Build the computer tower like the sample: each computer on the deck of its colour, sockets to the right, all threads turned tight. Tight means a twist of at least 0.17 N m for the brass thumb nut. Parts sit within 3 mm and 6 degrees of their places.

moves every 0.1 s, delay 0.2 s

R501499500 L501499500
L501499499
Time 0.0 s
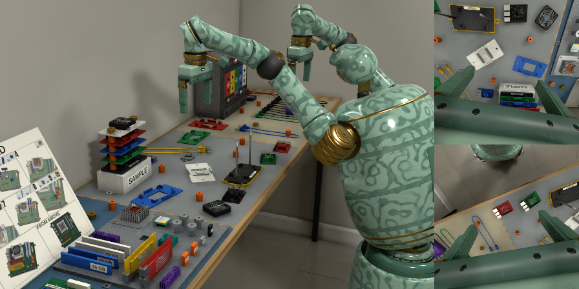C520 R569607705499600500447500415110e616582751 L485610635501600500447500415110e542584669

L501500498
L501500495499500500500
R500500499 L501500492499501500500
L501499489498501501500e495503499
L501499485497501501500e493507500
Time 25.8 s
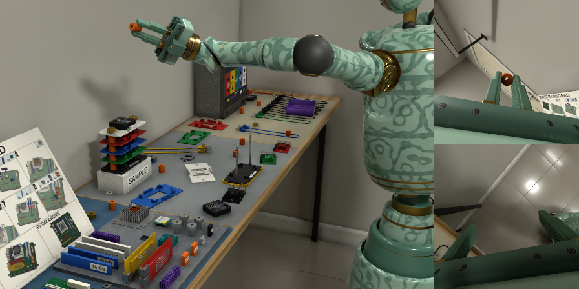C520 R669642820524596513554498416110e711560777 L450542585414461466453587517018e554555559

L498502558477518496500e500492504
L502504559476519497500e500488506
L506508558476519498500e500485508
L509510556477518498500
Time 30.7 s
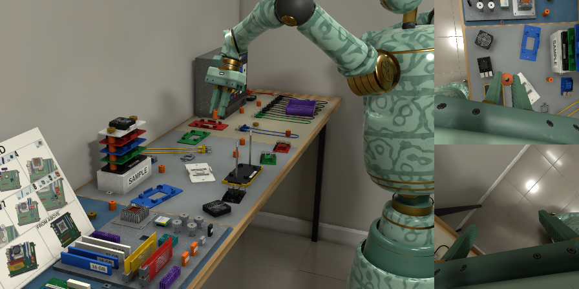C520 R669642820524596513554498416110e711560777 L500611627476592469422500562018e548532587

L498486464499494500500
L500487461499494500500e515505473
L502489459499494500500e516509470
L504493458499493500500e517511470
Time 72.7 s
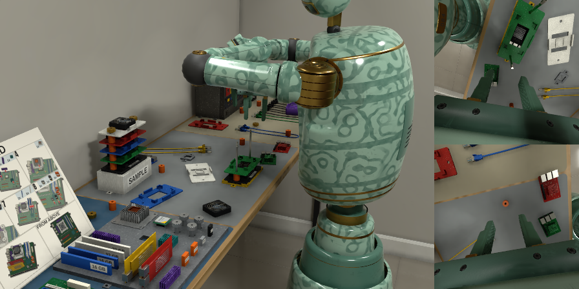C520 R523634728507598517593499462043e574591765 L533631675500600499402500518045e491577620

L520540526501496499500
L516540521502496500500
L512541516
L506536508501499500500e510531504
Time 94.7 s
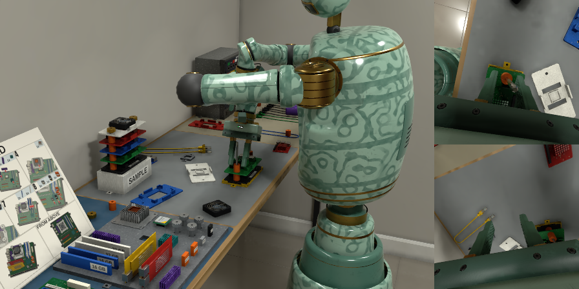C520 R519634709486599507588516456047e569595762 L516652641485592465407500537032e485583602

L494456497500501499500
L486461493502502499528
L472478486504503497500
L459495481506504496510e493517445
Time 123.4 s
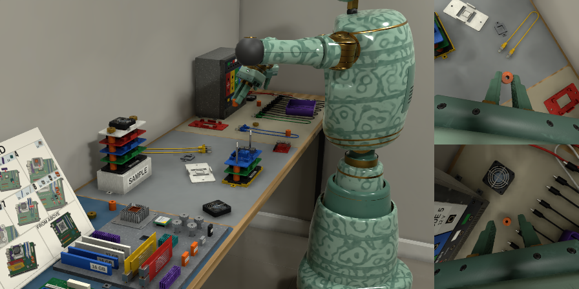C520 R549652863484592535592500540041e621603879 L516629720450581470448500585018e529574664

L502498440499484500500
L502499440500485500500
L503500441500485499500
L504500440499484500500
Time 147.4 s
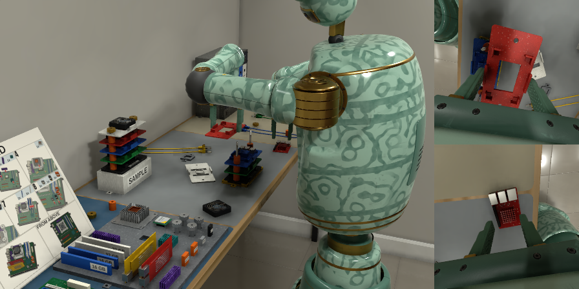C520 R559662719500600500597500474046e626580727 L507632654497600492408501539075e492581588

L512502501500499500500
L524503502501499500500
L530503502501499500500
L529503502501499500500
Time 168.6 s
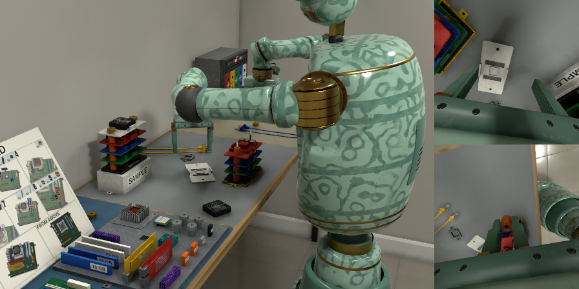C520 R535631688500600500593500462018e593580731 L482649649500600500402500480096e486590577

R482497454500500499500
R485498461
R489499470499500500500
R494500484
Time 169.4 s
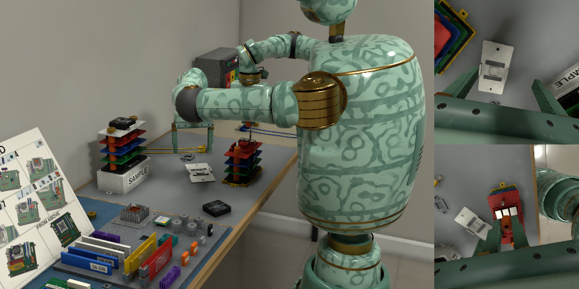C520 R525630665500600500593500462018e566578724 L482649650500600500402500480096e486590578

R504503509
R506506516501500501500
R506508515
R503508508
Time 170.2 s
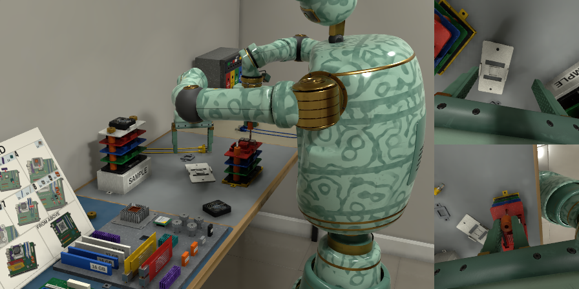C520 R527635670500600501593501462018e572581726 L482649649500600500402500480096e486590577

hold
R500501499
hold
hold
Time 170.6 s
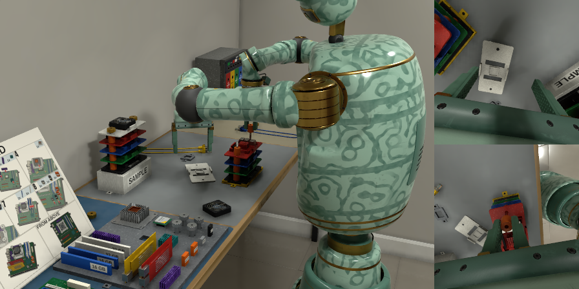C520 R527637670500600501593501462018e572582726 L482649649500600500402500480096e486590577

R500510500
R500520500
R501521500499501500500
R501515500499501501514
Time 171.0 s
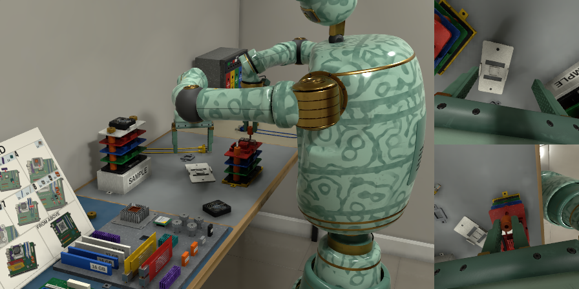C520 R527641670500600501593500462018e572585726 L482649649500600500402500480096e486590577

R501507500500500501500
hold
hold
hold
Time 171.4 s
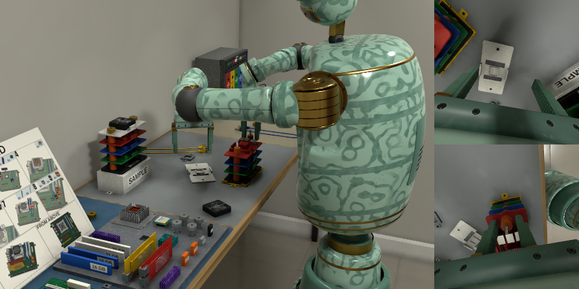C520 R527645670499600500592501462032e573588726 L482649649500600500402500480096e486590577

hold
R500482499 L507504509
R500466502 L512510518
R502469517 L513517520
R504481534500500500503 L511522517
R505496547 L507522510
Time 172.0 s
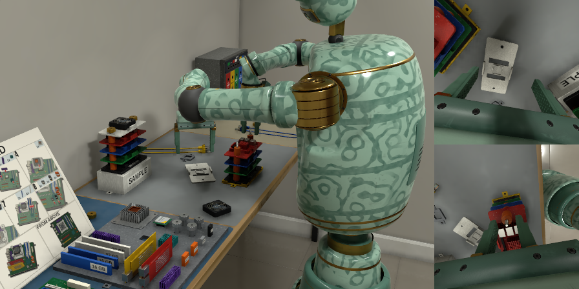C520 R527636671499600500593501462032e576581727 L485652654500600500402500480096e490592584

R505506553 L503520503
R506510554 L501512500
R506510554
R505509555
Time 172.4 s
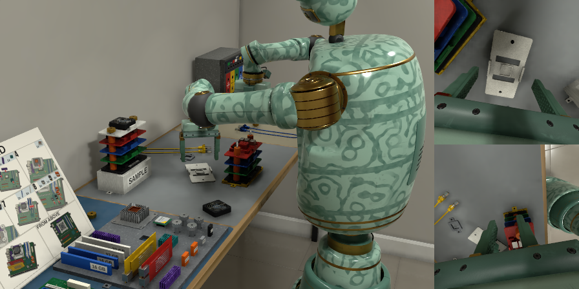C520 R529636692499600500592501462035e593582731 L487662658500600500402500480096e494597587

R505510555500500500503
R505510554
R505510555
R505510556
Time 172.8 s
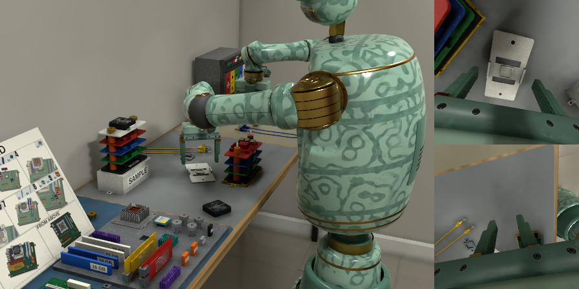C520 R532640715500600499593500462038e603583731 L487662658500600500402500480096e494597586

R505510555501501501503
R505510554
R505510555
R505510554
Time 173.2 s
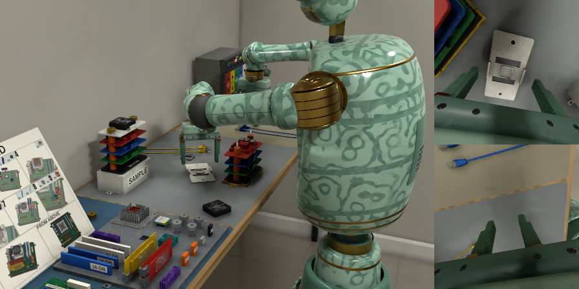C520 R535644739500600499592500462041e606584731 L487662658500600500402500480096e493597586

R504510554501500500503
R504510555
R503510555e472505499
R503512551
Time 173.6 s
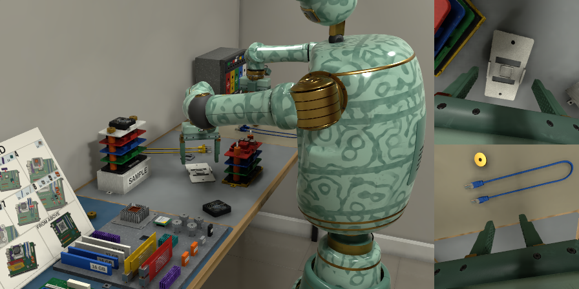C520 R537649763500600499592499462044e600587731 L487662658500600500402500480096e493597586

R502513546502500501500
R502520531
R500527514
R499521504
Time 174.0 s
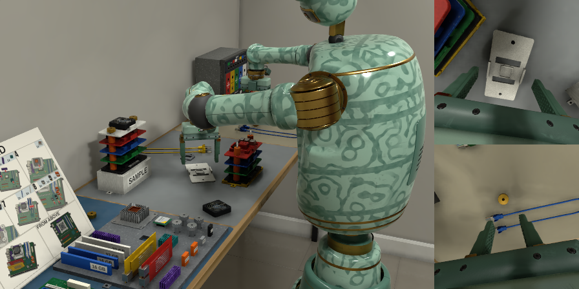C520 R539654783500600499592500462044e585590729 L487662658500600500402500480096e493597586

R499509500
hold
hold
hold
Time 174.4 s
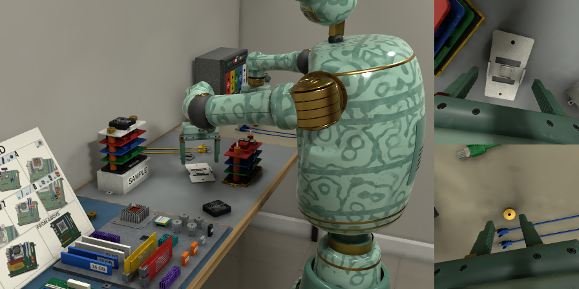C520 R540661785500600500592500462044e582593728 L487662658500600500402500480096e493597586

hold
R499499499
hold
hold
hold
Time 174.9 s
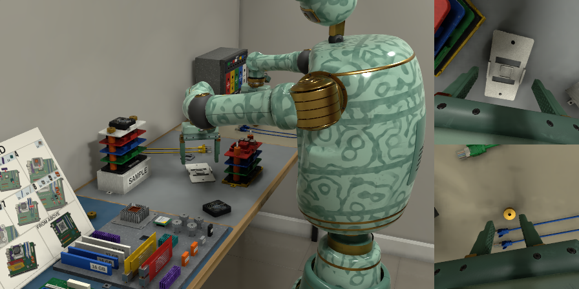C520 R539661785500600500592500462044e582593728 L487662658500600500402500480096e493597586

R504505500 L500507502500499500500
R507510499 L499514505
R506513500 L500516504
R502514500 L500513501500500501500
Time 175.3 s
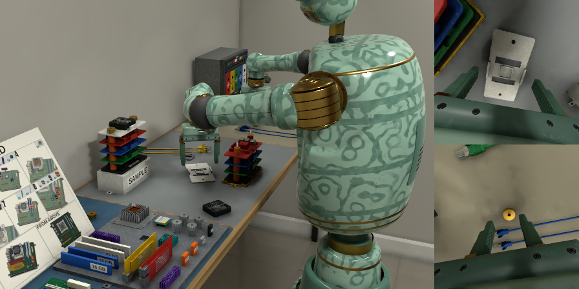C520 R541664785500600500592500462044e583594728 L487665659500600500402500479096e495599588

R500514499 L500513499
R500513499 L500512499
R501508500 L501507500
R501502500
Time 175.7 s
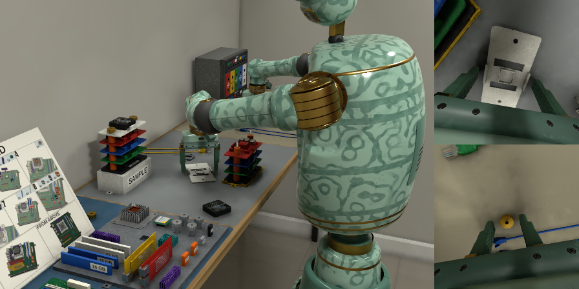C520 R541670785500600500592500462044e580597727 L487671659500600500402500479096e497602589

hold
hold
R500499500500500499475 L500499499500500500474
hold
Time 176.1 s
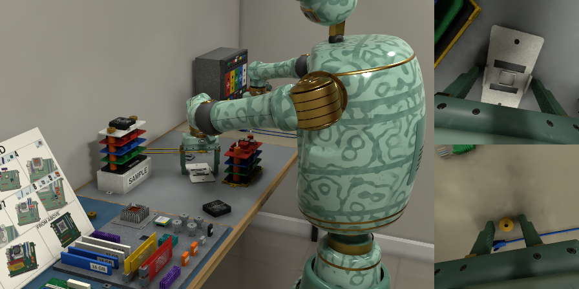C520 R541671785500600500592500462044e580597727 L487671659500600500402500479096e497602589

hold
L500500500
R501498500 L500497500
R501488499500500501495 L501485500500500500494
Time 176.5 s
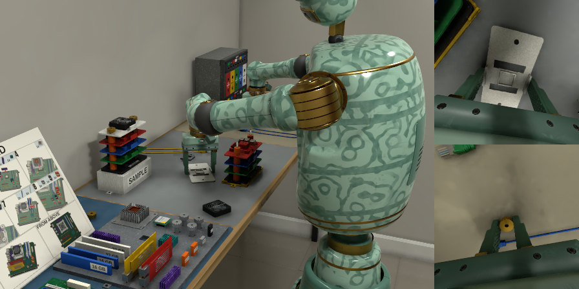C520 R541670785501600500592499462024e579598726 L487671659500600500402500479076e497602589

R500476499 L501471499
R501469499 L501463499
R500468499 L501461499500502500500
R500469500 L504458499500507500500
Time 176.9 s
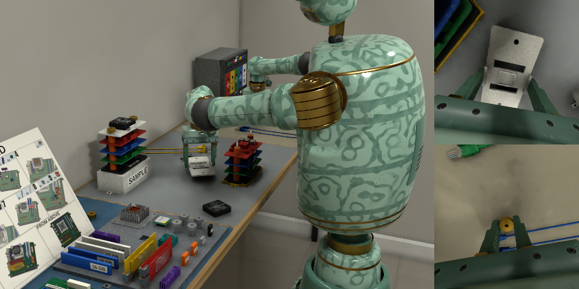C520 R541662785500600500592500462024e584594728 L487661659499600500402499479075e495597588

R501473500 L507455498499512499500
R501483499 L511453496499518499500
L517454495500523500500
L527465492500526500500
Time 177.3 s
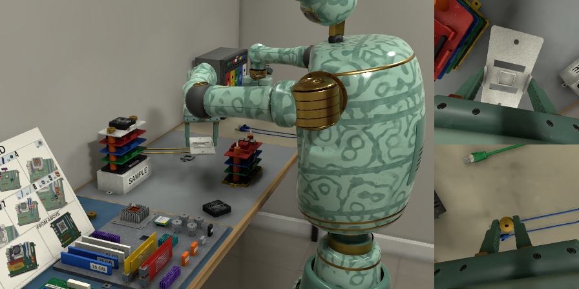C520 R541652785500600500592500462024e587589730 L489642658500600500400500496075e491587586

L536478490499525500500
L537490490499521499500
L532497492499516499500
L518500495500509499500
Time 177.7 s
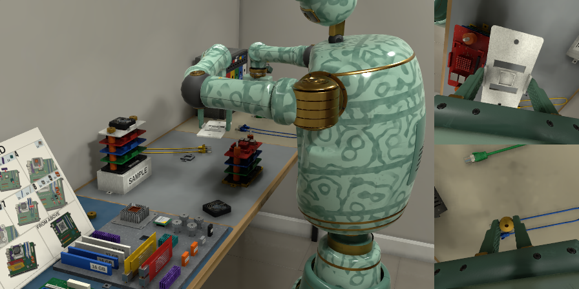C520 R541652785500600500592500462024e587589730 L503632655499600500405499531075e489582584

hold
hold
hold
L507501500
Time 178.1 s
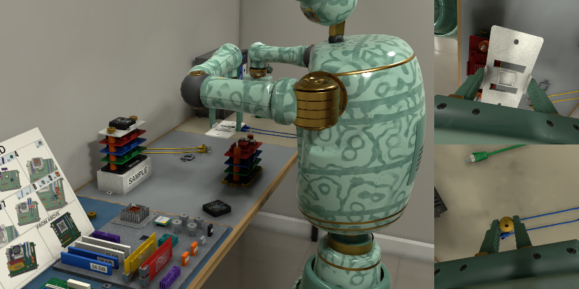C520 R541652785500600500592500462024e587589730 L507632654500600500407500538075e489582584

L519503501
L528504502
R501499500 L531504502499499501500
L526505502
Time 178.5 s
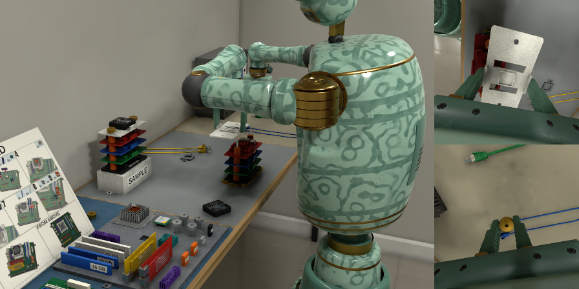C520 R541652785500600500592500462024e587589730 L514633654500600500407500538075e491582586

L517506501500500500500
L509506500
L504507499
L501508500
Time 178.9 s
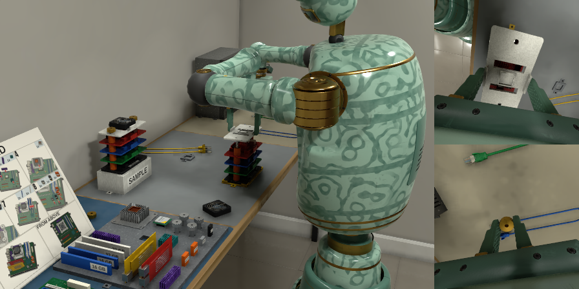C520 R541652785500600500592500462024e587589730 L521635655500600500407500537075e493583589

L500508500
L500505500
hold
L501500499
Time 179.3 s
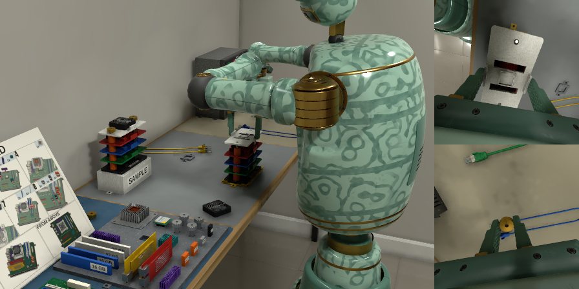C520 R541652785500600500592500462024e587589730 L522639655500600500407500537075e493585589

hold
hold
L500504500
L500508500501500500513
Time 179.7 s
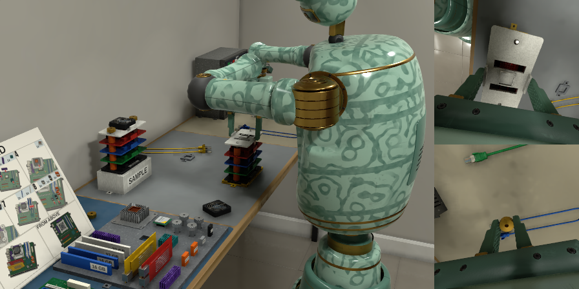C520 R541652785500600500592500462024e587589730 L522639655500600500407500537075e493585589

hold
L500501499500500500500
hold
hold
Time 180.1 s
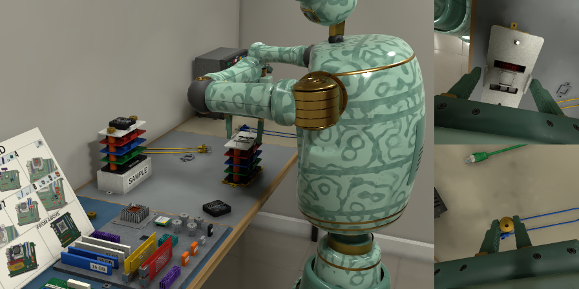C520 R541652785500600500592500462024e587589730 L522641655500600500407500537088e493587589

L501500500
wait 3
R498495482e518493504 L499483496500500500497
R496491463 L496468490
R496487450 L489473472500500500482
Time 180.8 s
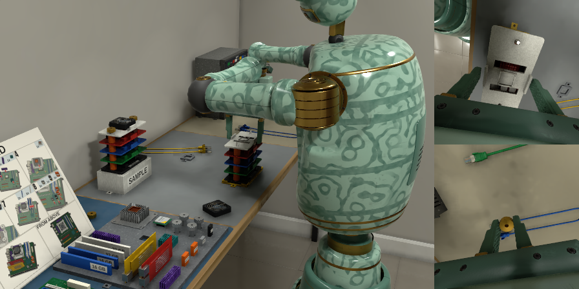C520 R540651783500600500592500462024e590588730 L521639655500600500407500537086e493585589

R495487445499499499500 L481489456500500500473
R494487443 L471501452e474504453
R494487444 L464505457e479510453
R495487444 L458508464
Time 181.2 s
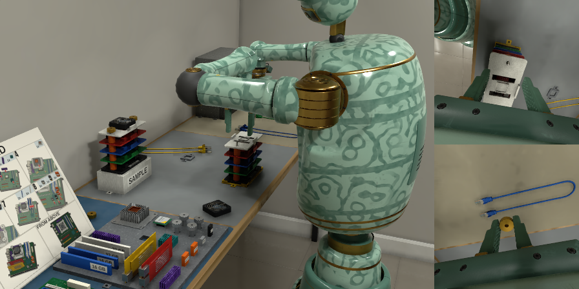C520 R538646761500600501593500462024e603585731 L514632640499600501407499537058e484580574

R494487444 L454510470499500500497
R494487445 L452512473
R494487444 L450511473
R494487445 L451511473500500500500
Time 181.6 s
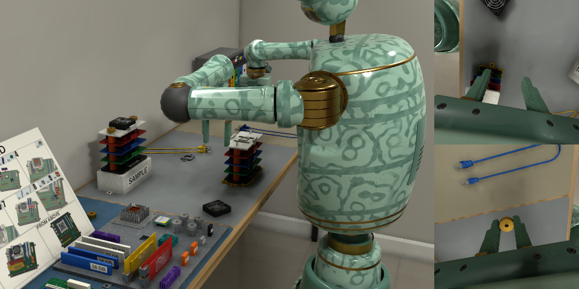C520 R535641738500600501593500462024e607583731 L495636626500600500407500537055e478585556

R494487445 L452510474500500500497e499515471
R494487444 L451511474
R494487444499500499500 L450511474
R493488444 L450510474
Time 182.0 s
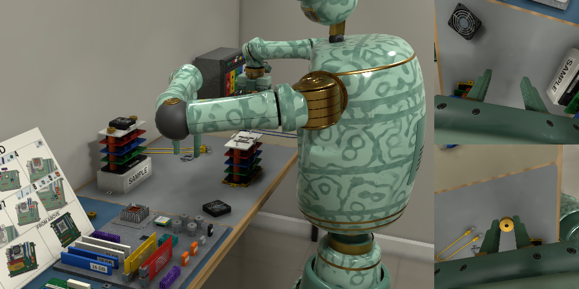C520 R532636714500600501593501462024e603582731 L474641615501600500407500537052e477591543

R493490444e467494499 L452510474500500501497
R494493444 L452511474
R494495445 L451510475
R494497444 L450510474
